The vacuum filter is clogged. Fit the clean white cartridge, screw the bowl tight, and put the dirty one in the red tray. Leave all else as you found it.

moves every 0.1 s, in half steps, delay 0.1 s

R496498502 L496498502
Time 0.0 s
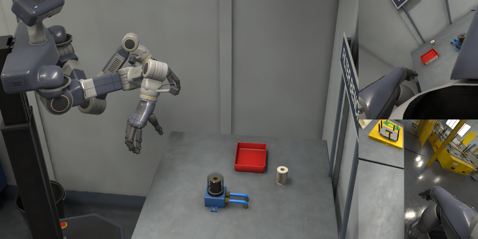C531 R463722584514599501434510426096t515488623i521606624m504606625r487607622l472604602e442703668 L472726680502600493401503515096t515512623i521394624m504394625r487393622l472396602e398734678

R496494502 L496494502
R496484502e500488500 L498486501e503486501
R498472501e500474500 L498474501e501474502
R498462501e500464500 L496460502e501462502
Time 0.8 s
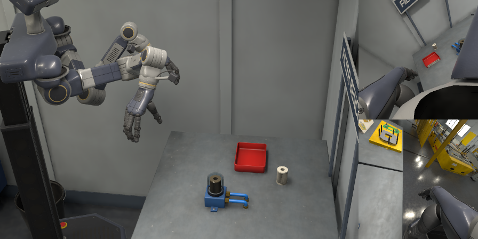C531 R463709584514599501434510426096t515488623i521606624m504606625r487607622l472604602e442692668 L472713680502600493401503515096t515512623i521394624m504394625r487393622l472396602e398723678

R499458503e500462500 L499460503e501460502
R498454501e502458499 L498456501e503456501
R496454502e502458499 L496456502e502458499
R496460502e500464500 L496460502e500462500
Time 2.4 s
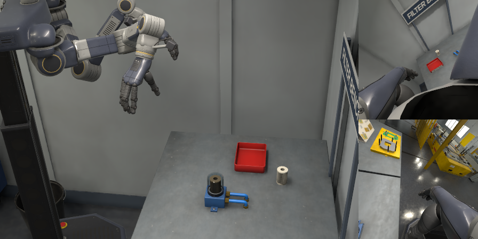C531 R463683584514599501434510426096t515488623i521606624m504606625r487607622l472604602e442664668 L472688680502600493401503515096t515512623i521394624m504394625r487393622l472396602e398696678

B501499499
B506494494
B514486485
B523477476
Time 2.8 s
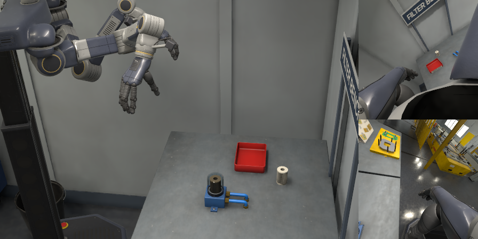C531 R463682583514599500433510427096t515488623i521606624m504606625r487607622l472604602e443664666 L473687678502600493401503516096t515512623i521394624m504394625r487393622l472396602e399696677

B530470469
B536464463
B540459458
B543455454
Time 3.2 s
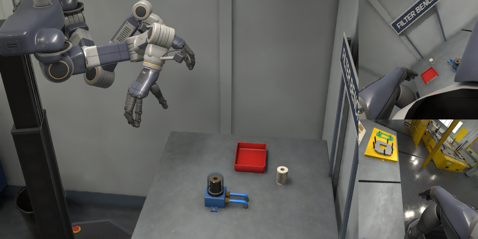C531 R470683559514599499426510434096t515488623i521606624m504606625r487607622l472604602e456664647 L490688653501600493404503526096t515512623i521394624m504394625r487393622l472396602e413696662

B544454452
B544454452
B543455454
B540458457
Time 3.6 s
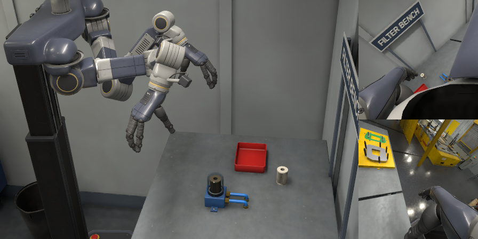C531 R473683525513599497417510445096t515488623i521606624m504606625r487607622l472604602e473664615 L506688616500600493408503540096t515512623i521394624m504394625r487393622l472396602e432696636

B536463462
B530469468
B524476475
B516484483
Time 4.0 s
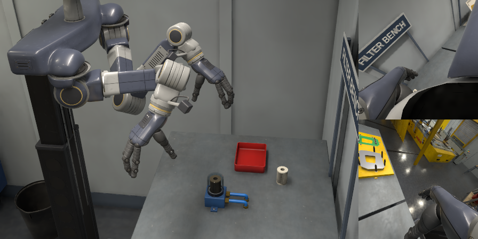C531 R473684499513599496411510455096t515488623i521606624m504606625r487607622l472604602e483664587 L516688585499600493413503550096t515512623i521394624m504394625r487393622l472396602e445696613

B507493492
hold
hold
hold
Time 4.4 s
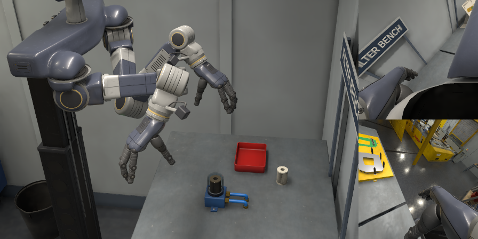C531 R472683495513599495410510457096t515488623i521606624m504606625r487607622l472604602e485664580 L517688580499600493414503552096t515512623i521394624m504394625r487393622l472396602e448696606

hold
hold
hold
hold
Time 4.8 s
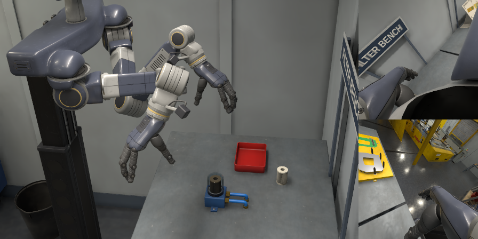C531 R472683494513599495410510457096t515488623i521606624m504606625r487607622l472604602e485664580 L517688580499600493414503552096t515512623i521394624m504394625r487393622l472396602e448696606

hold
hold
hold
E512504
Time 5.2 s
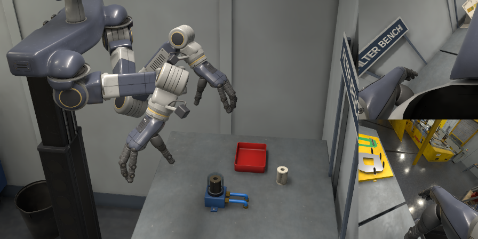C531 R472683495513599495410510457096t515488623i521606624m504606625r487607622l472604602e485664580 L517688580499600493414503552096t515512623i521394624m504394625r487393622l472396602e448696606

E538513
E571524
E601534
E619540
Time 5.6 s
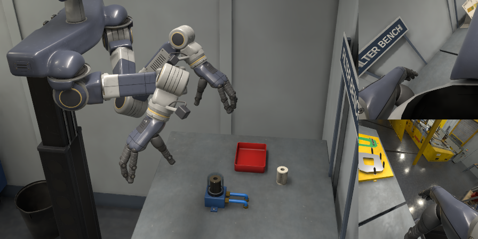C531 R472683494513599495410510457096t515488623i521606624m504606625r487607622l472604602e485664580 L517688580499600493414503552096t515512623i521394624m504394625r487393622l472396602e448696606

E620540
E603534
E570523
hold
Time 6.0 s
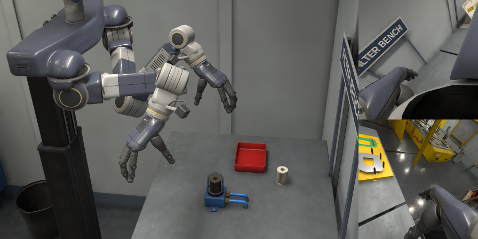C531 R472683495513599495410510457096t515488623i521606624m504606625r487607622l472604602e485664580 L517688580499600493414503552096t515512623i521394624m504394625r487393622l472396602e448696606

hold
hold
hold
hold
hold
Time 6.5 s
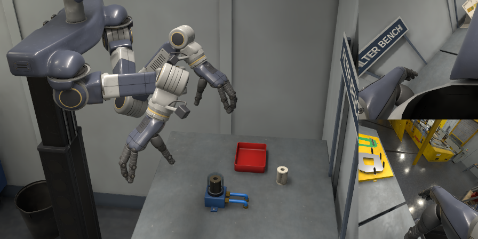C531 R472683495513599495410510457096t515488623i521606624m504606625r487607622l472604602e485664580 L517688580499600493414503552096t515512623i521394624m504394625r487393622l472396602e448696606

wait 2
Ri501500500r500489501l500498501
Ri502500500m501500500r500458494l502476507
Rm502500500r502436467l506446496
Ri502500500m502500500r503447447l507438468
Rr502475452l504460454
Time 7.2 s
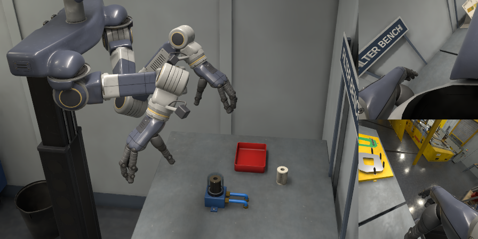C531 R472683495513599495410510457096t515488623i523605624m505606625r488565615l474579609e485664580 L517688580499600493414503552096t515512623i521394624m504394625r487393622l472396602e448696606

hold
Rl501500485
Rr500500498l501500497
Rl501500498
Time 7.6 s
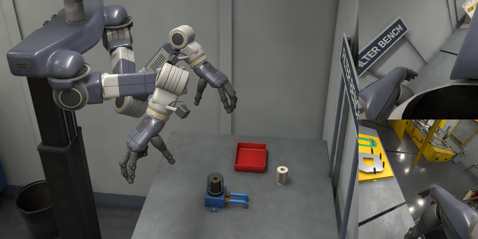C531 R472683495513599495410510457096t515488623i524605624m506606625r490540567l478539563e485664580 L517688580499600493414503552096t515512623i521394624m504394625r487393622l472396602e448696606

Li501500500r500511501l500502501
Rl500500498 Li502500500m501500500r500542494l502524507
Rl500500498 Lm502500500r502564467l506554496
Li502500500r503553448l507562468
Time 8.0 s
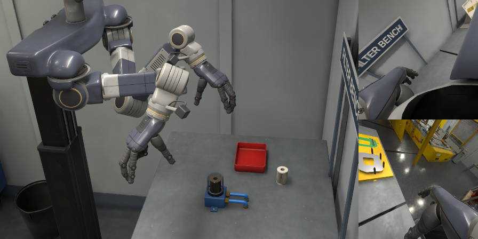C531 R472683495513599495410510457096t515488623i524605624m506606625r490540567l479539561e485664580 L517688580499600493414503552096t515512623i522395624m504394625r487420621l473409608e448696606

Lr502525453l504540454
Lr501504475
Ll500500485
Lr500500498l501500497
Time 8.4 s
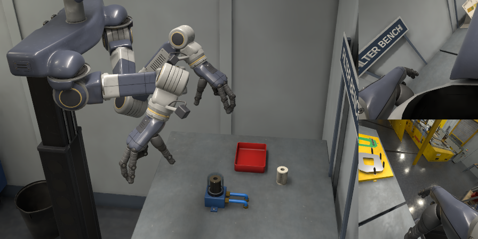C531 R472683495513599495410510457096t515488623i524605624m506606625r490540567l478539560e485664580 L517688580499600493414503552096t515512623i524395624m506394625r490460568l478461564e448696606

L500500504r500500498l501500496
L507504511500496500500l500499497
L518512522500488498500l501500498e515516513
L529520534498480496500l500500499e524530524
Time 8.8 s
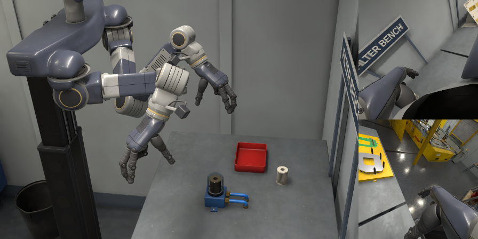C531 R472683494513599495410510457096t515488623i524605624m506606625r490540567l478539560e485664580 L518689581500600493413503550096t515512623i524395624m506394625r490460566l478461560e448696606

L538528547498476496500e529540534
L548534562497470494500e532546543
L553542574497464494500e533554553
L552548584495462494500e532560565
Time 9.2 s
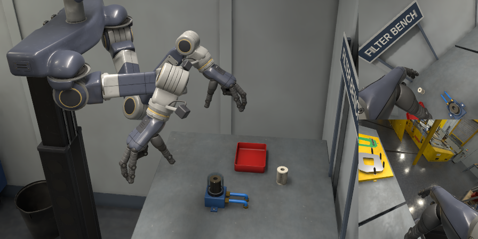C531 R472683495513599495410510457096t515488623i524605624m506606625r490540567l478539560e485664580 L528695592505600492405507531096t515512623i524395624m506394625r490460566l478461560e454705614

L549554592495460492500e525564576
L543560600493458493500e516564585
L535564603491460493500e506562592
L524566606491460495500e495558595
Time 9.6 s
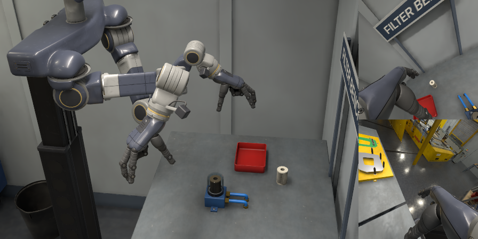C531 R472683495513599495410510457096t515488623i524605624m506606625r490540567l478539560e485664580 L539708612512599490401512500096t515512623i524395624m506394625r490460566l478461560e459718630

L512568605489460495500e482552594
L501568600488462497500e470546591
L488568593486466499500e459538584
L480566586484468499500e449530575
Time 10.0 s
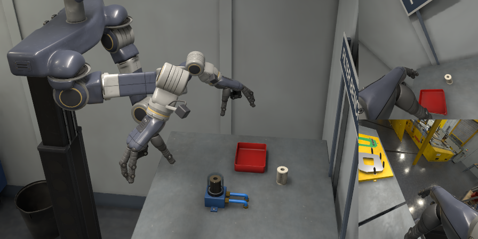C531 R472683495513599495410510457096t515488623i524605624m506606625r490540567l478539560e485664580 L542723634518597486406514470096t515512623i524395624m506394625r490460566l478461560e455730651

L473562575484470501500e443524563
L466554563484472501500e444516551
L465548551484476501500e445510541
L466540541486478503500e453506530
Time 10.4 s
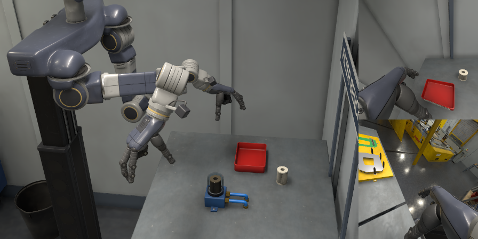C531 R472683495513599495410510457096t515488623i524605624m506606625r490540567l478539560e485664580 L536736649522595478415508448096t515512623i524395624m506394625r490460566l478461560e443736665

L471532531488482503500e462502522
L476524522490488503500
R498500500 L483514514492492503500
L491506507
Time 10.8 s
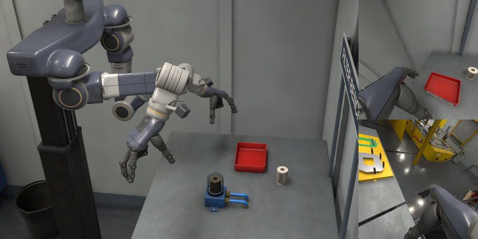C531 R472683495513599495410510457096t515488623i524605624m506606625r490540567l478539560e485664580 L531743655522594473421501438096t515512623i524395624m506394625r490460566l478461560e433736671

L494502503500498500500
hold
hold
hold
hold
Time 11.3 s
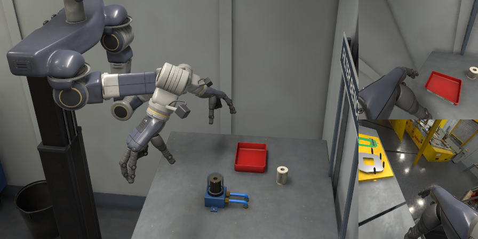C531 R472683495513599495410510457096t515488623i524605624m506606625r490540567l478539560e485664580 L530744656523593472422500437096t515512623i524395624m506394625r490460566l478461560e432736671

hold
hold
L496498500
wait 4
R502500500498498500500
R510500499496494498500e498518504
R522498500492490497500e498530502
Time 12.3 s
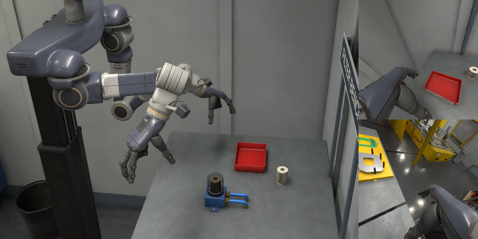C531 R472683495513599495410509456096t515488623i524605624m506606625r490540567l478539560e485664580 L530744656523593472422500437096t515512623i524395624m506394625r490460566l478461560e432736671

R532500501488486497500e495544509
R545500504484480497500e491554513
R557502509482474498500e487562511
R568506516480468496500e481574512 L498500502
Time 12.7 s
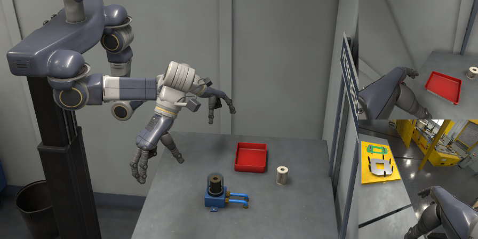C531 R480683494516598487416506446096t515488623i524605624m506606625r490540567l478539560e484673581 L530743656523593472422500437096t515512623i524395624m506394625r490460566l478461560e432736671

R581508527478462496500e475578512
R590514540478454500500e467584511
R598524557480448502500e459588508
R601536575482442504500e450588505
